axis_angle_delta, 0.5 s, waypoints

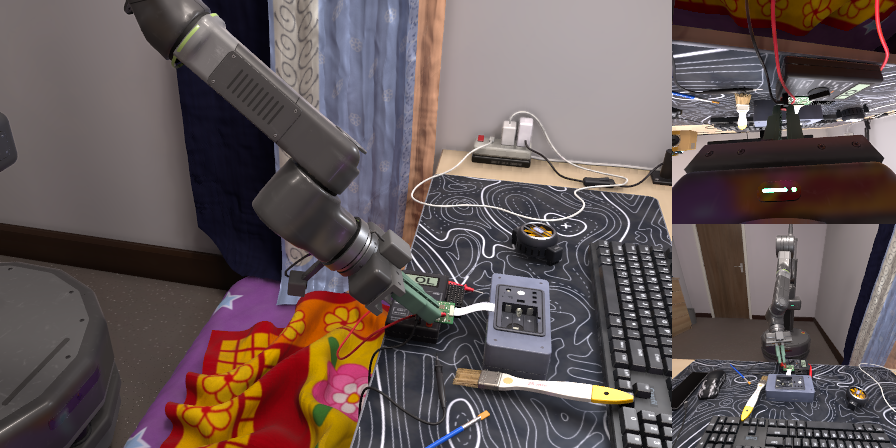R 843 14 504, 69 23 -69, -30 95 1, 7. Camera 922 -655 1021, -25 82 -51, 96 28 -1

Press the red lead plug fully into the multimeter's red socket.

position: -0.2 0.1 -2.1; rotation: -0.18 0.98 -0.12 0.2; gripper: 0.0
